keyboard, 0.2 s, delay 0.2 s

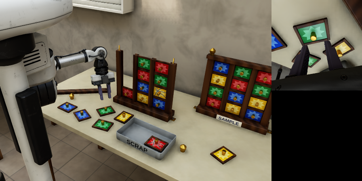R -142 616 1033, 13 96 -25, 90 -1 44, 31. Base. Camera 697, 1 49 87, 100 -2 0

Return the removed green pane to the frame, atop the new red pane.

-
